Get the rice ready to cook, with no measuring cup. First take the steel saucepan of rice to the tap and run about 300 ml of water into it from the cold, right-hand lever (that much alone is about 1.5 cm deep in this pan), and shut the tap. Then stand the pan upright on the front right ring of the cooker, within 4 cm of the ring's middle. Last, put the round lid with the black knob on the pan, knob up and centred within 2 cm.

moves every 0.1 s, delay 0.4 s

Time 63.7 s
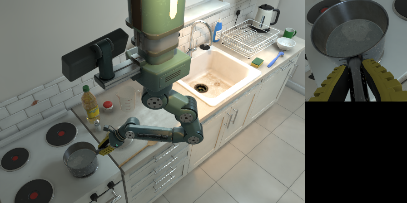C544 R431775442426564479473500596018e547728435

R500504499
R500498500499500504500
R500497499499500503500
R500497499
hold
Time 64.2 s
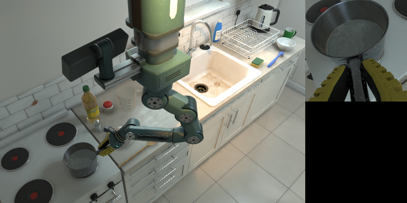C544 R431777442425563480473500596018e547729436

hold
hold
hold
hold
R498500498500500499532
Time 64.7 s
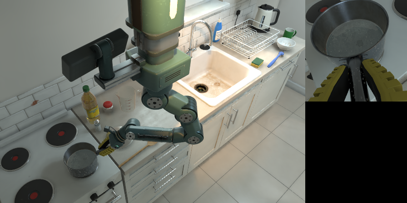C544 R431777442425563479473500596018e547728435

hold
hold
R503503499500500501500
hold
hold
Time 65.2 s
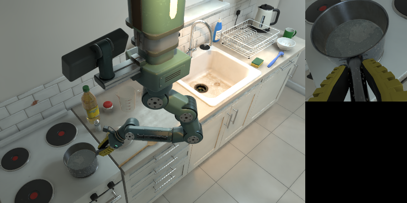C544 R430776442426565480473500596027e546729437

R501501499
R503497500
R504490501
R506479502
R510469503
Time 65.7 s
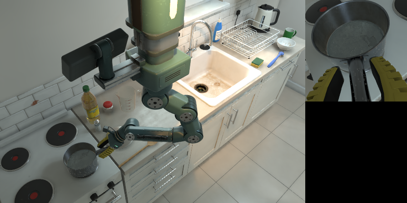C544 R431776442426564480473499596046e546729437

R516465512500502501500
R520466522499503501505
R521478529499505501500
R518491533500506502500
R518499537500506502503
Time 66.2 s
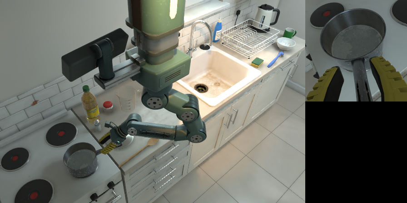C544 R436764444425564481475499597046e551724432

R519500541500507502500
R521502544500507502504
R522507545499507502500
R521513542499507502500
R516523532500506501500
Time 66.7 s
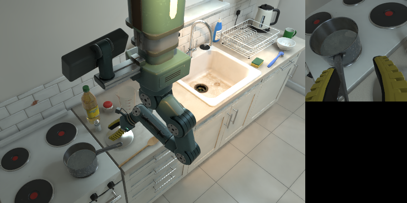C544 R445758460422561488484499599056e537725406

R510531520500504500504
R505536510
R502534504
R501525500
R500515500
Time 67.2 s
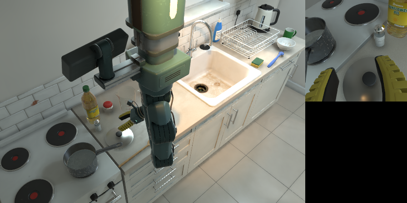C544 R455766480419558497496500600064e510733406

R500507500
Re501507497
Re501507497
R500500500
hold
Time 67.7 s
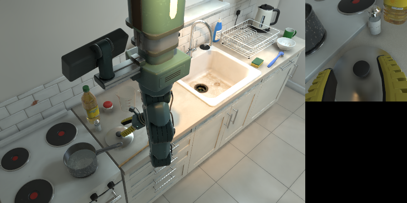C544 R456779482419558497497500600065e508736408

hold
hold
hold
R497504500500500500497
R494508500
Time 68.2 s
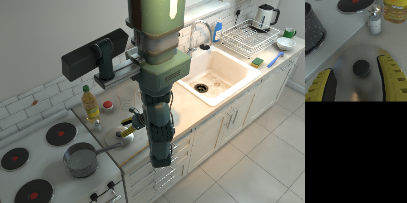C544 R456779482419558497497500600065e508737408

R491513501500500500497
R488516502500501500494
R487518501
R487518500500500500497
R489514501
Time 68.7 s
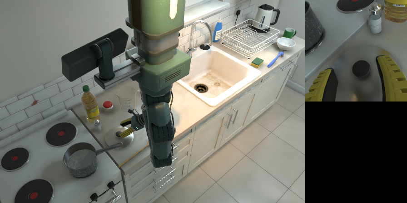C544 R454783482419558497497500600061e510737409

R493510501
R497506500
hold
hold
R500500499500500500460
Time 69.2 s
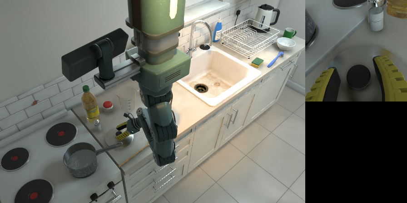C544 R447791482419558497497500600056e513739412

R500500500500500500460
R500500500500500500460
R500499500500500500460
R500499500500500500490
R500500500500500500490
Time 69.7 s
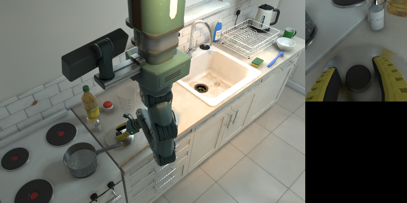C544 R447791482419558497497500600049e513739412

R500500500500500500490
hold
R500499500
R500496500e500503499
R500491500
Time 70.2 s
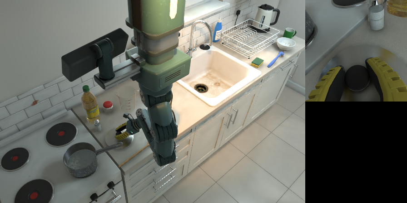C544 R447791482419558498497500600034e513739412

R500483501
R500477501
R500475500
R500475500
R500481500
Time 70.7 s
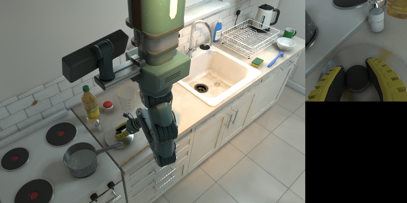C544 R447789482419558498497500600034e513740412

R499488500
R499495500
R500498500
hold
hold
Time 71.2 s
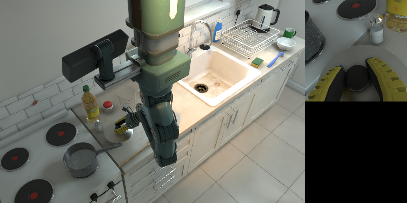C544 R447777482419559498497500600034e514738410

hold
hold
hold
R500494500
R500487500
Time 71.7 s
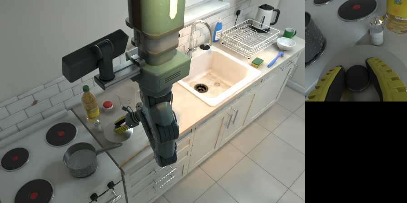C544 R447776482419558497497500600034e514738410

R500477500
R499467499
R494459495500499500500
R488459487500496500500
R478471476500493501500
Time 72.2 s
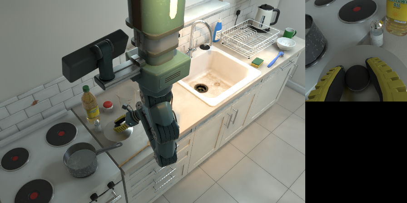C544 R447771482419558498497500600034e514737410

R469486467500491501500
R464495462500491501500
R463499461500491501500
R464500461500490501500
R464500462500490501500
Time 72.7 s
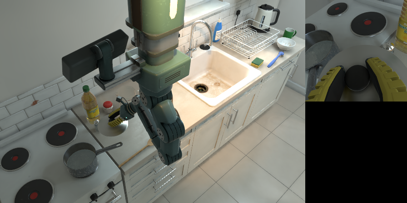C544 R438755473420559491488500599034e522735413

R464500461499490500500
R464500461499490500500
R465500463500490500500
R468502466500491500500
R475507473500493501500
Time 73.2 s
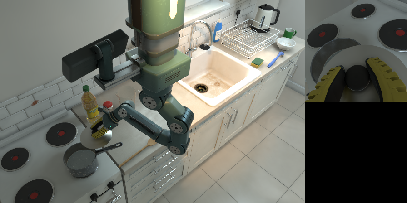C544 R421754454422558478473500596034e530736426

R483513482500496501500
R491518490500498500500
R495520496
R498518499500499500500
R500514500
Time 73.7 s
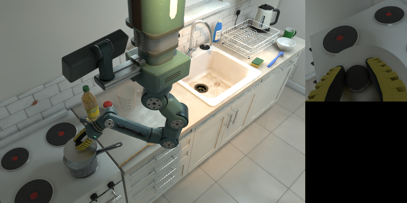C544 R404757435426558466458500591034e519740437

R500507501
R500502501
hold
hold
hold
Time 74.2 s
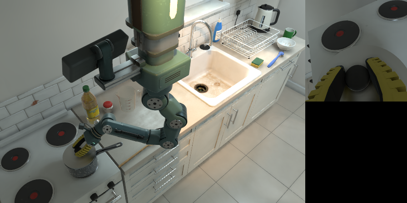C544 R403765434427558464456500590034e518741437

R500501500
R500504500
R500506500
R500505500
R500505500
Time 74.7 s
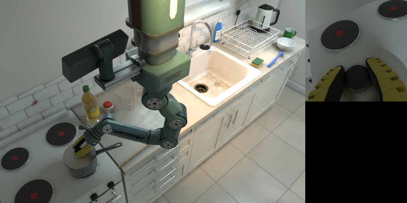C544 R403765434427558465457500590034e518741437

R500506500
R500500500
hold
hold
R500499500500500500490
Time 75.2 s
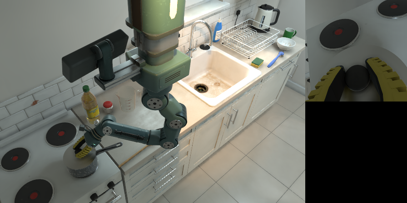C544 R403768434426558465457500590034e519741437

R500499500500500500490
R500499500500500500490
R500499500500500500490
hold
R500500500
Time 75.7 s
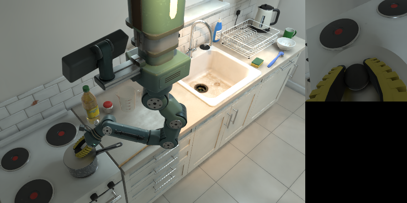C544 R403767434427558465457500590028e519741437

hold
hold
hold
hold
hold
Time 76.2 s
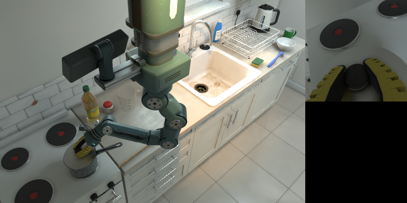C544 R403767434427558465457500590028e519741437

hold
hold
hold
hold
hold
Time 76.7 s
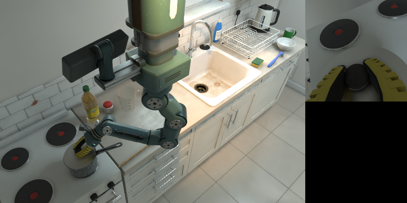C544 R403767434427558465457500590027e519741437

hold
hold
hold
hold
hold
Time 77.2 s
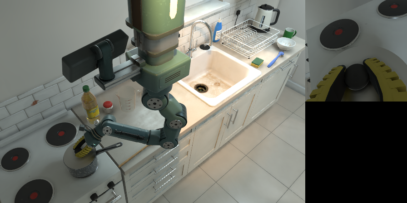C544 R403767434427558465457500590027e519741437

hold
hold
hold
hold
hold
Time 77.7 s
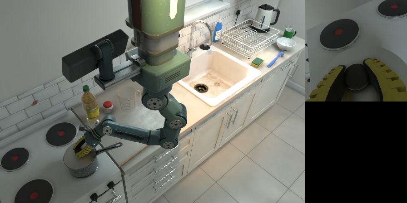C544 R403767434427558465457500590027e519741437

hold
hold
hold
R500501500
R501503500
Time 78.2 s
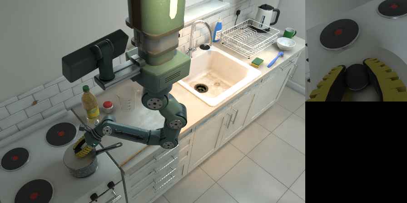C544 R403767434427558465457500590027e519741437

R501504500
R501504500
hold
hold
hold
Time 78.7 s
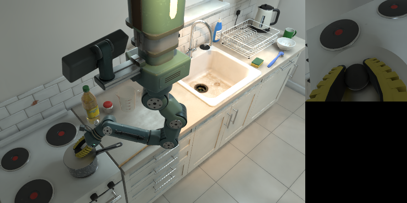C544 R403768434426557464457500590027e519741437

R500500500500500500500
hold
hold
hold
hold
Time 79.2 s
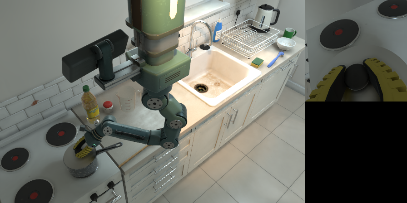C544 R403768434426557464457500590027e519741437

hold
hold
hold
R500500500500500500532
hold
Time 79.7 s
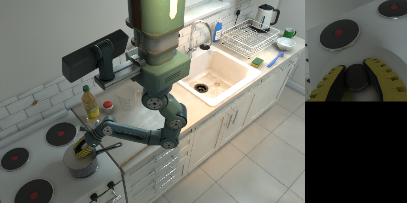C544 R403768434426557464457500590027e519741437

hold
hold
hold
hold
hold
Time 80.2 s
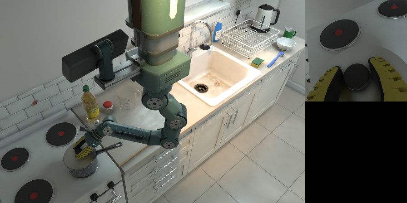C544 R403768434426557464457500590056e519741437

R502498501500500499500
R506496503500500499506
R512488506
R517479508500500499510
R521470510
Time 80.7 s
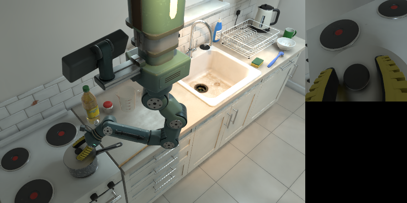C544 R403768434426557464457500590061e519741437

R524465511500500500504
R523468510
R519473509
R513480506
R509487504
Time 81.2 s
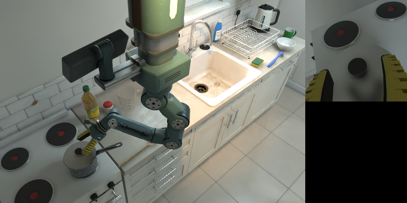C544 R413755439427558465457500590079e525738434

hold
hold
R500500500
hold
hold
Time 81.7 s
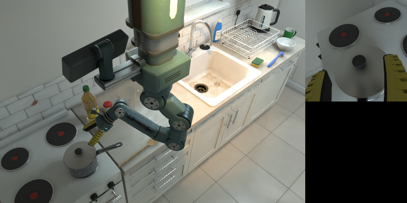C544 R420746442427558465457500590079e527736431

hold
hold
hold
hold
hold
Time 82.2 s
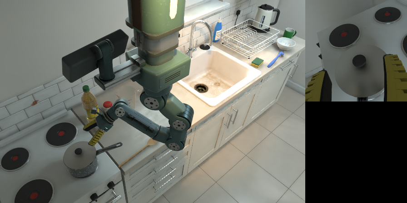C544 R420746442427558465457500590079e527736431

hold
hold
hold
hold
hold
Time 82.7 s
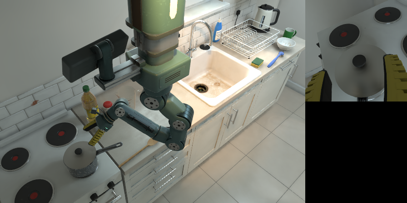C544 R420746442427558465457500590079e527736431

hold
hold
hold
hold
hold
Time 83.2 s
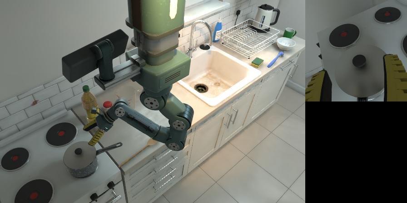C544 R420746442427558465457500590079e527736431

hold
hold
hold
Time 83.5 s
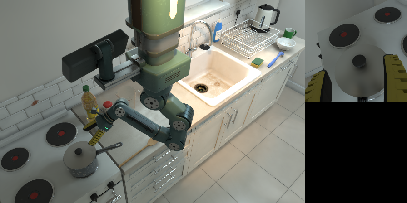C544 R420746442427558465457500590079e527736431

hold
hold
hold
hold
hold
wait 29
done
